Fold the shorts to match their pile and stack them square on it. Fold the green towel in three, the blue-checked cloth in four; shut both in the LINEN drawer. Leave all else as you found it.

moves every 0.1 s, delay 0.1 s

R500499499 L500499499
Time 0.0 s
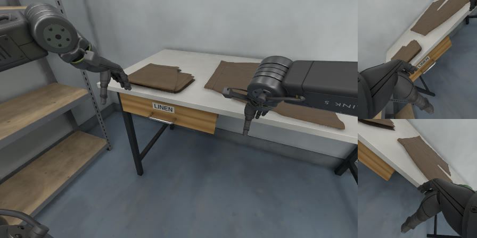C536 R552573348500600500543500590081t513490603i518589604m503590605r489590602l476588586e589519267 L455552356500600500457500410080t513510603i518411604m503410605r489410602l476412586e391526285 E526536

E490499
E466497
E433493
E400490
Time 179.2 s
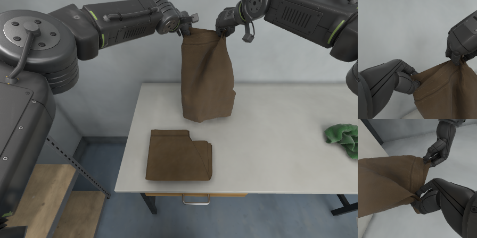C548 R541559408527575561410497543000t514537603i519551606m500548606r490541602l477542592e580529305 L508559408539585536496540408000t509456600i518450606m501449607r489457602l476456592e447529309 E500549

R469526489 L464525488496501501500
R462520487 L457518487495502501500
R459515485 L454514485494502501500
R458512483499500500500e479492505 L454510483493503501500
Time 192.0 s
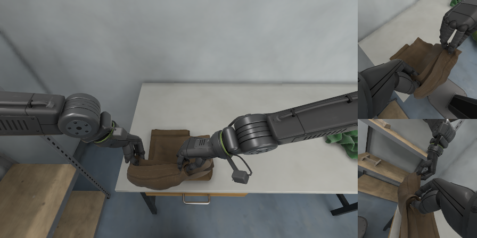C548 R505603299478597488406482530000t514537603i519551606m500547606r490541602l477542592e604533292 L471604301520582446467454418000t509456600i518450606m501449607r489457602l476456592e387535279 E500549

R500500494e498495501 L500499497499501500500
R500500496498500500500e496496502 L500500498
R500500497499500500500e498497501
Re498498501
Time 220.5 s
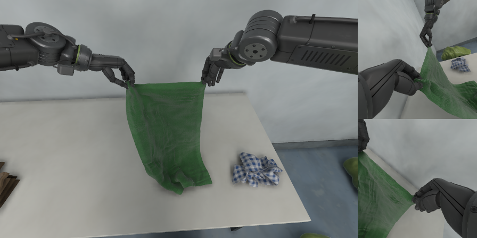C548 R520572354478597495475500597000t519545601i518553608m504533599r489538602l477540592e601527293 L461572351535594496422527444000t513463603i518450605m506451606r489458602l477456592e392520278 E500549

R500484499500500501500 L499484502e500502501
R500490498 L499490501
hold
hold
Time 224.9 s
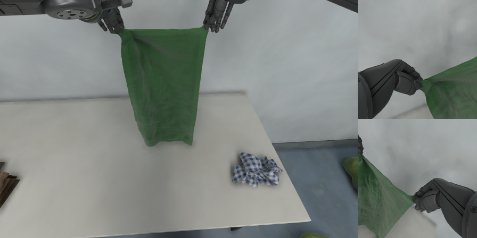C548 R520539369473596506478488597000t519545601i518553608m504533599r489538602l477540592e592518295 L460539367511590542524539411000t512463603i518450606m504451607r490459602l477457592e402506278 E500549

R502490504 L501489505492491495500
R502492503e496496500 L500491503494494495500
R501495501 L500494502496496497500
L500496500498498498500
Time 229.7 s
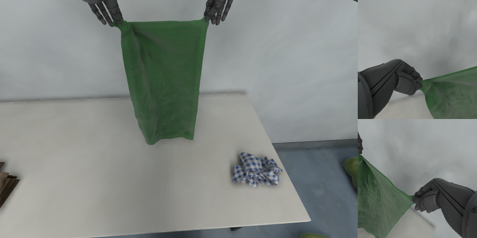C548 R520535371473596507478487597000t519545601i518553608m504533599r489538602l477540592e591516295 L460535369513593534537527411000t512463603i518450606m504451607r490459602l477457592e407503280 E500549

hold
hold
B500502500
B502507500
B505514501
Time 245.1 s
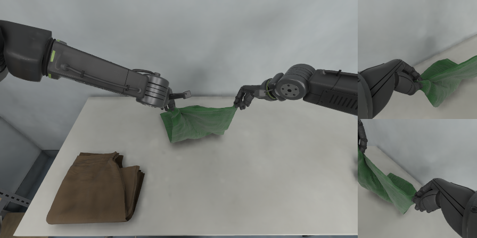C548 R553601357476597494475500597000t519545601i518553608m504533599r489538602l477540592e617544280 L494601356523597507514504401000t512463603i518450605m504451607r490459602l477457592e426522303 E500549

R500499521 L500499521 B483500500
R500500521 L499499521 B483500500
R499500520 L500499520 B483500501
R499499519 L500499519e508505504 B483500501
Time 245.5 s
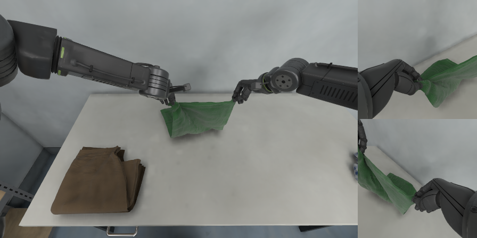C548 R553601365476597494475500597000t519545601i518553608m504533599r489538602l477540592e613544285 L493601364523597507514503401000t512463603i518450605m504451607r490459602l477457592e428523304 E500549

R499499519 L500499519e509505504 B483500500
R500499518 L500499519e509505504 B483500499
R500500518 L500499519 B484500500
R500499518 L500499518 B485500500
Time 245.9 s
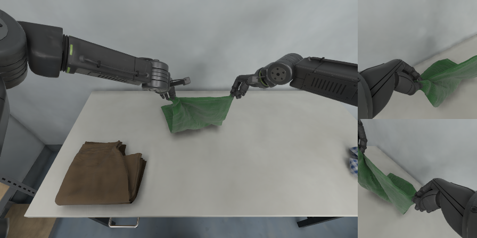C548 R553601372476597494475500597000t519545601i518553608m504533599r489538602l477540592e609544289 L493601371523597507514504401000t512463603i518450605m504451607r490459602l477457592e431524306 E500549

R500499518 L499500518 B485500500
R499500517 L499500518 B485500500
R500500516 L499499517 B486500500
R500499515 L500498516 B487500500
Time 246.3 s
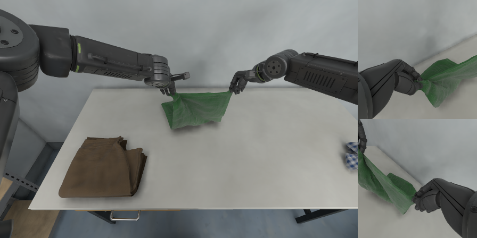C548 R553601379476597494475500597000t519545601i518553608m504533599r489538602l477540592e605546293 L493602377523597507514503401000t512463603i518450605m504451607r490459602l477457592e433527307 E500549

R500499515 L500499515 B487500500
R499500514 L500500515e509509504 B487500500
R499499513 L500499514e509507503 B488500500
R500499512 L500498513e509508503 B489500500
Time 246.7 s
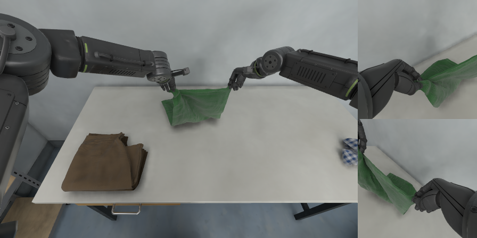C548 R553601385476597494475500597000t519545601i518553608m504533599r489538602l477540592e601547297 L493602383523597507514503401000t512463603i518450605m504451607r490459602l477457592e436530308 E500549

R500499511 L500499512e508509503 B489500500
R500500511 L499499512e507510503 B490500500
R500499510 L499499510e507509503 B491500500
R500499509 L500499509 B492500500
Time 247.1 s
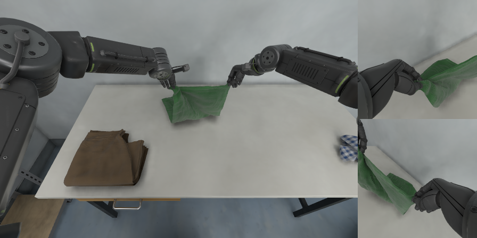C548 R553601389476597494475500597000t519545601i518553608m504533599r489538602l477540592e597549300 L493602388523597507514503401000t512463603i518450605m504451607r490459602l477457592e438532309 E500549

R499500508 L500499509 B492500500
R499500507 L500499508 B493500500
R500500505 L499499507 B494500500
R500499505 L499499505 B495500500
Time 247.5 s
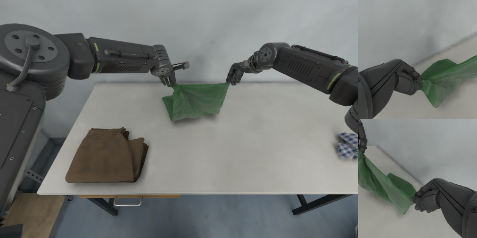C548 R553601393476597494475500597000t519545601i518553608m504533599r489538602l477540592e593550302 L493601391523597507514503401000t512463603i518450605m504451607r490459602l477457592e440534310 E500549

R500499504 L499499505 B495500500
R500499503500500500500 L500499503500501499500 B496500500
R500499502 L500499502 B497500500
L500499501
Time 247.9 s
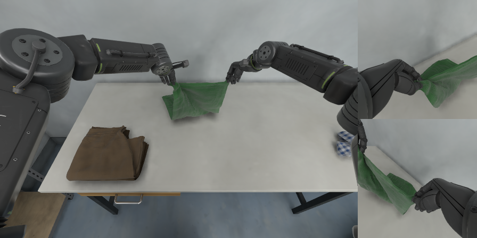C548 R553601395476597494475500597000t519545601i518553608m504533599r489538602l477540592e591550303 L493601393523597507514503401000t512463603i518450605m504451607r490459602l477457592e441535310 E500549

R500500500 L500499501
hold
hold
hold
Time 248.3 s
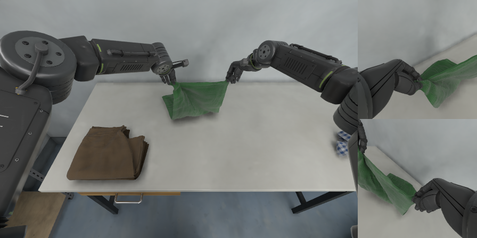C548 R553601396476597494475500597000t519545601i518553608m504533599r489538602l477540592e590551304 L493601394523597506513503401000t512463603i518450605m504451607r490459602l477457592e441536310 E500549

hold
R499499498 L499499498500500500500
R499499498
hold
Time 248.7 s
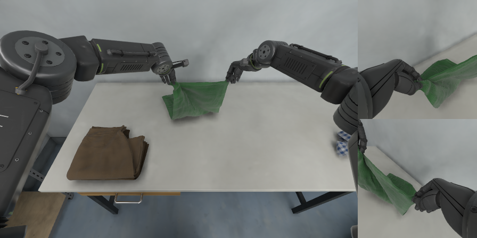C548 R553601396476597494475500597000t519545601i518553608m504533599r489538602l477540592e590551304 L493601394523597506514503401000t512463603i518450605m504451607r490459602l477457592e441536310 E500549

hold
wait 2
R499504492500501500500 L499504493e496505500
R499510487501502500500 L498509487500501500500e489509500
R498517479501503499500 L497517480500503500500e483514501
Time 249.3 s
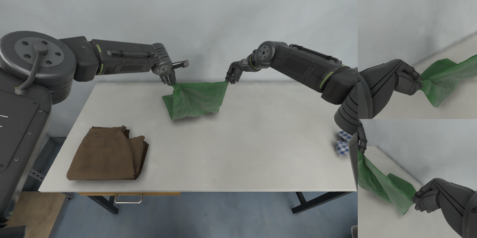C548 R552602395476597494476500597000t519545601i518553608m504533599r489538602l477540592e591551304 L493602393523597506514503401000t512463603i518450605m504451607r490459602l477457592e441536310 E500549

R497522473501504498500 L497522475500504500500e479515499
R497526469501505498500 L497526471501504500500
R497528467501505499500 L496527469501504500500
R497528467501505499500 L496528469500504501500
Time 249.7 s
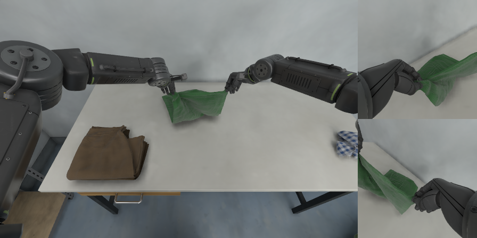C548 R552610387478597497481498598000t519545601i518553608m504533599r489538602l477540592e598550299 L492610385522597506509504401000t512463603i518450605m504451607r490459602l477457592e434540310 E500549

R497528467501505499500 L497528469499504501500
R497528468501505499500 L498529469499504501500
R497529468501504499500 L497529469500504500500
R498529468502503499500 L497529469501504500500e491514499
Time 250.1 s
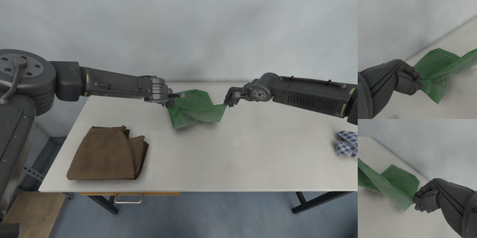C548 R551620376479598500486497599000t519545601i518553608m504533599r489538602l477540592e603551295 L492620375520598504505504400000t512463603i518450605m504452607r490459602l477457592e429543309 E500549

R498529468502503499500 L498529469502505500500
R498529468503502499500 L498529469502505501500
R498529468503502499500 L498529469502505501500
R498530468502502499500 L498529469502505501500
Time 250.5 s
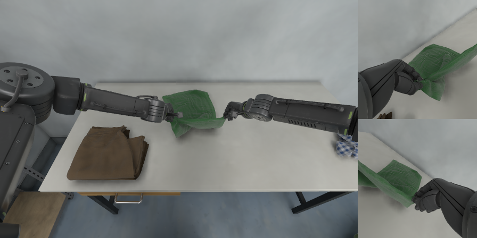C548 R551629367480598503489495599000t519545601i518553608m504533599r489538602l477540592e608557290 L491629366520598506500506400000t512463603i518450606m504452607r490459602l477457592e425548309 E500549

R498529468502502499500 L498529469502505501500
R498529469502502499500 L498530469502505501500
R498529469503502499500e505521488 L498530469502505500500e494523495
R498529469503502499500 L498530469503504500500e497524496
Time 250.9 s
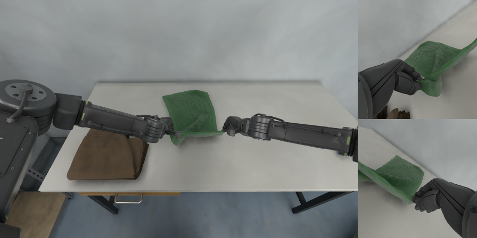C548 R550641356481598507491492599000t519545601i518553608m504533599r489538602l477540592e611565285 L491641354518598508493509401000t512463603i518450606m504452607r490459602l477457592e422556307 E500549

R498530468504501498500 L498529469503504501500
R498529468504501498500 L498529469504504501500
R498529469504501498500 L498529469504504501500e491536488
R498526471504501498500 L498527471504504501500e491535487
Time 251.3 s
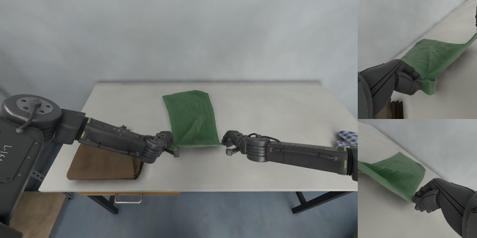C548 R550651346483598512493487599000t519545601i518553608m504533599r489538602l477540592e613572281 L490651344517598511488513402000t513463603i518450606m504452607r490459602l477457592e420564306 E500549

R498523475 L498523475503503501500
R499517480503500499500 L498518480502502500500
R499513484 L499513485502502500500
R500508490 L500508490
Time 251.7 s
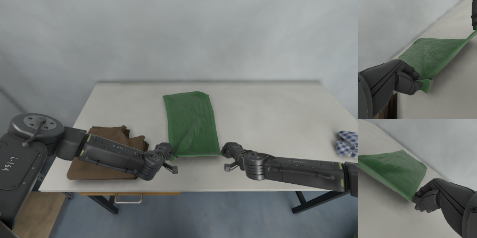C548 R549658338484598515493483598000t519545601i518553608m504533599r489538602l477540592e613578277 L490658337517598514485517403000t513463603i518450606m504452607r490459602l477457592e418575302 E500549

L500504495
hold
hold
hold
R500503495500501499500 L499504495500501501500
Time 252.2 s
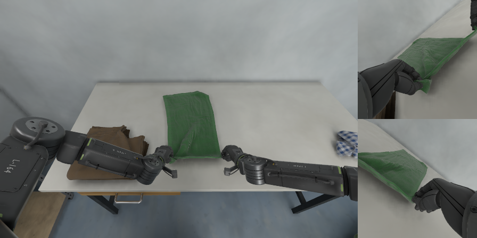C548 R549660337484598516493483598000t519545601i518553608m504533599r489538602l477540592e613580275 L490660335517597515484518403000t513463603i518450606m504452607r490459602l477457592e418577301 E500549

R499507491 L499509490499502502500
R498513485501500498500 L499515484499503503500
R498516482501500498500 L499518482499504504500e500517492
R498515484 L498517483499505505500
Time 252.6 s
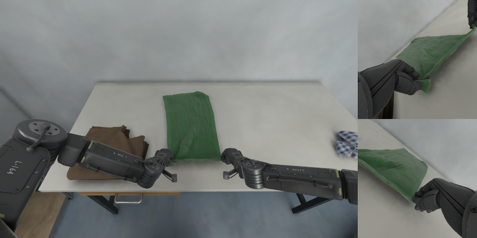C548 R549663334486598516493483598000t519545601i518553608m504533599r489538602l477540592e613581275 L490663332514598514481517403000t513463603i518450606m504452607r490459602l477457592e418578301 E500549

R498511488500500498500 L498512487499505504500t506465477
R499506493 L499507492499503503500t504473485i499519492m500512494r499498500l500498500
Lt501491496i499509497m499505497r499495500l500496500
Lt501505501i501502499m499500498r500492500l500494500
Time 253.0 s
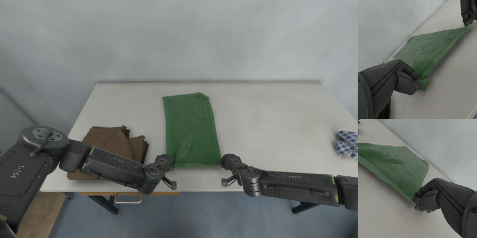C548 R548667330488598516493483598000t519545601i518553608m504533599r489538602l477540592e612584274 L489667328510599513476515404000t512464603i515450606m504452607r489458602l477456592e418582299 E500549

Lt501507501m500500498
Lt500506501i502502499l500495500
Lt500506501i501500500m500499499r500497500l500495500
Lt500505500i501499500m500497499r500497500
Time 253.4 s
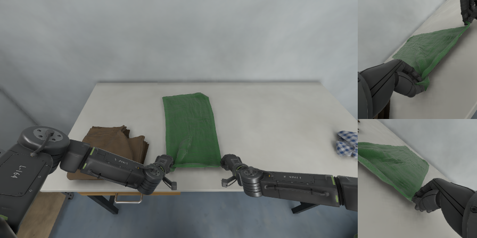C548 R549667330488598516493483598000t519545601i518553608m504533599r489538602l477540592e612585273 L489667328510599512476514404008t513471605i518450605m504451605r490451602l477450592e418582299 E500549

L499500499t500504500i500498500m500497500r500497500l500496500
Li500496500m500496501r500496500l500496500
Lt500501500
Li499498500
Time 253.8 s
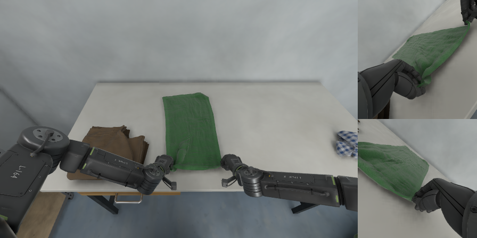C548 R549667330488598516493483598000t519545601i518553608m504533599r489538602l477540592e612584273 L489668328510599512476514404016t513476605i518447605m503447605r490446602l477445592e418582299 E500549

Lt500502500i499498500m500498500r500498500l500498500
Lt500503500i500497500m500497500r500497500l500497500
Lt500502500
hold
L499499498500501500500t500502500i500498500m500498500r500498500l500498500
L496499495499505501500t500503500i500497500m500497500r500497500l500497500
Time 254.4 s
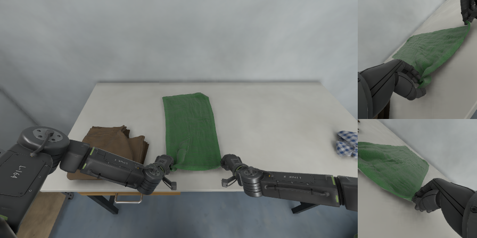C548 R549667330488598516493483598000t519545601i518553608m504533599r489538602l477540592e612584273 L489668328510599512476514404022t513478605i518443605m503443605r490443602l476441592e418582299 E500549

L491499491499510502500t500502500i500498500m500498500r500498500l500498500e487496496
L485499486499514503500t500504500i500496500m500496500r500496500l500496500e478497490
L481499483499516503500t500502500i500498500m500498500r500498500l500498500e473496487
L483496484499514503500t500505500i500496500m500496500r500496500l500496500e477494489
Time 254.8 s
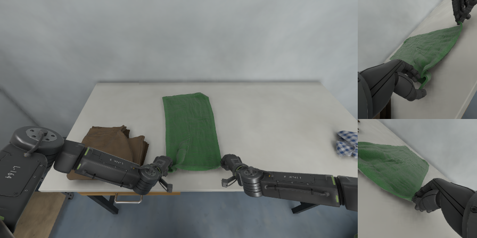C548 R549667330488598516493483598000t519545601i518553608m504533599r489538602l477540592e612584273 L487667326509599510467513407028t512481605i518440605m503440605r490440602l476438592e414581297 E500549

L486493488499509502500t500502500i500498500m500498500r500499500l500498500e483491494
L490487493500504502500t500505500i500496500m500496500r500496500l500496500e488489497
L493481495501502502500t500502500i500498500m500498500r500498500l500498500e488489497
L495477497t500504500i500497500m500497500r500496500l501497500
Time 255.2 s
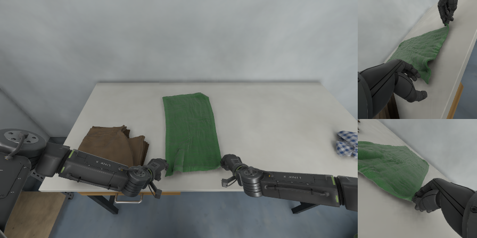C548 R549667330488598516493483598000t519545601i518553608m504533599r489538602l477540592e612584274 L482665321507599508455511412036t512485605i518436605m503436606r489436602l476434592e408579294 E500549

L497476497t500502500r500498500
L498479498500500501500t500503500i500498500m500498500r500498500l500498500
L499483498
L499490499
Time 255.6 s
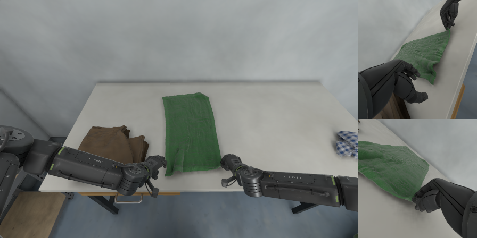C548 R549667330488598516493483598000t519545601i518553608m504533599r489538602l477540592e612584273 L480657320506599509454511412042t512488605i518433605m503433606r489433602l477431592e404574294 E500549

hold
hold
hold
L505502501500499501500t501500500
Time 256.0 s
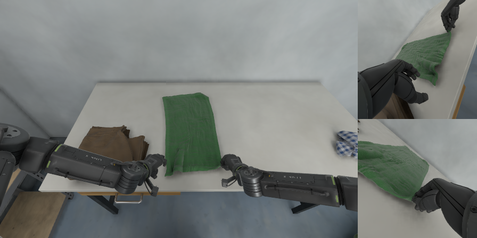C548 R549667330488598516493483598000t519545601i518553608m504533599r489538602l477540592e612584273 L480655320505599509454510412044t512489605i518433605m503433606r489433602l477431592e403573294 E500549

L510505502499497501500t501499500
L516509503498495501500t500499500
L518513504497494501500t500499500i499500500m500501500
L515517504497495501500e523512509
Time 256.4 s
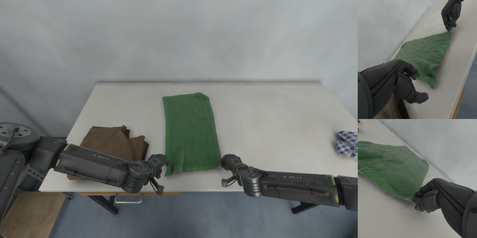C548 R549667330488598516493483598000t519545601i518553608m504533599r489538602l477540592e612584273 L483657321504600508456509411043t513489605i518433605m503433606r489432602l477431592e407575296 E500549

L510519503498496501500e520512506
L505519501499497501500
L502518500
L501515499
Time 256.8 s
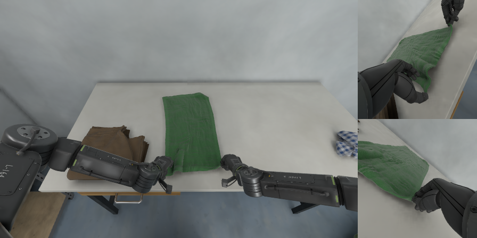C548 R549667330488598516493483598000t519545601i518553608m504533599r489538602l477540592e612585273 L487664322502600505462505408042t513488605i517433605m503434606r489432602l477431592e413579298 E500549

L500511499
L500507499
hold
hold
